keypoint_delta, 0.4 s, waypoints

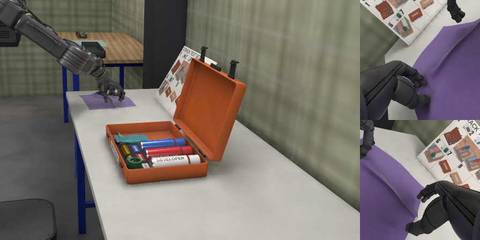R -281 571 1926, 2 100 1, 91 -2 42, 54, tips 12 6 105, 20 72 105, 5 73 105, -8 34 55, -18 32 50. L -343 594 2098, 2 100 0, -99 2 -14, 21, tips 13 -21 105, 21 -52 106, 5 -58 106, -8 -35 51, -18 -34 46. Base. Camera 607, 2 32 95, 100 -5 0

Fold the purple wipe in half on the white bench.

R501500500495501499503501503t500500500i500500500m500500500r500500500l500500500 L500504501447501492552499507t500530497i498476498m500482499r500501503l500501503 B500500500
